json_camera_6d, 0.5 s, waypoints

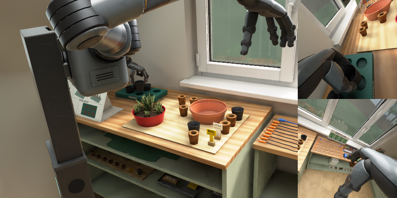R 290 -137 751, 11 91 39, 89 -26 37, 96, tips 17 -13 122, 29 106 123, 6 107 125, -18 107 121. L -58 -106 1835, 11 92 38, -99 11 2, 49, tips 17 -11 124, 26 -76 125, 6 -77 125, -13 -42 56. Base. Camera 1520, -10 -92 -39
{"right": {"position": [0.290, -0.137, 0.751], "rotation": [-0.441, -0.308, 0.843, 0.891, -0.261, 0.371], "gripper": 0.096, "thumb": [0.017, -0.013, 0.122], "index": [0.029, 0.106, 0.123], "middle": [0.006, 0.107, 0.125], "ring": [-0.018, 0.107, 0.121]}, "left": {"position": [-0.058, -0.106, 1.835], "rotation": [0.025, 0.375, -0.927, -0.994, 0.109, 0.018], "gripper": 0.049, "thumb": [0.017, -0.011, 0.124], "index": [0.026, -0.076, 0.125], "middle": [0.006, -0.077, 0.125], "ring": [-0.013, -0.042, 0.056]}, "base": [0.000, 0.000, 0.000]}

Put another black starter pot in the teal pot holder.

{"right": {"position": [0.291, -0.137, 0.751], "rotation": [-0.441, -0.307, 0.843, 0.891, -0.261, 0.371], "gripper": 0.096, "thumb": [0.017, -0.013, 0.122], "index": [0.029, 0.106, 0.124], "middle": [0.006, 0.107, 0.125], "ring": [-0.018, 0.107, 0.121]}, "left": {"position": [-0.063, -0.103, 1.839], "rotation": [0.025, 0.376, -0.926, -0.994, 0.107, 0.016], "gripper": 0.034, "thumb": [0.018, -0.021, 0.123], "index": [0.025, -0.071, 0.124], "middle": [0.006, -0.071, 0.123], "ring": [-0.013, -0.042, 0.056]}, "base": [0.000, 0.000, 0.000]}
